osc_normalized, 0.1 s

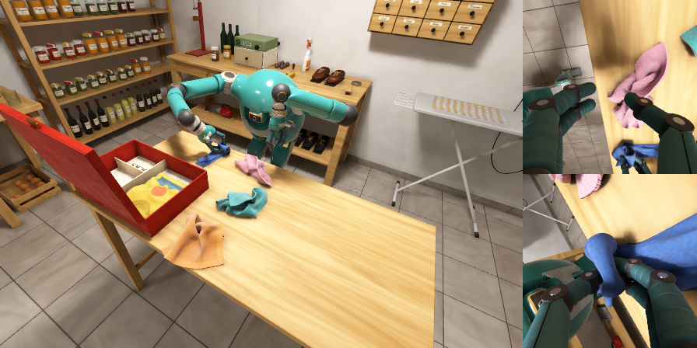R 461 -7 39, -53 38 -76, 61 -45 -65, 1, tips 0 -10 144, 12 9 145, -12 8 145. L 443 273 139, -1 -1 -100, 99 -17 -1, 35, tips 0 27 145, 12 -25 147, -12 -26 147. Base. Camera 1271 660 714, -68 -37 -63, -51 86 5

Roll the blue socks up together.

[-0.002, 0.002, -0.002, -0.021, -0.029, 0.000, 1.00, 0.000, 0.000, 0.000, 0.000, 0.000, 0.000, 0.000, 0.000, 0.000, 0.000, 0.000, 0.000, 0.000, 0.000, 0.000, 0.45, 0.000, 0.000, 0.000, 0.000, 0.000, 0.000, 0.000, 0.000, 0.000, 0.000, 0.000, 0.000]
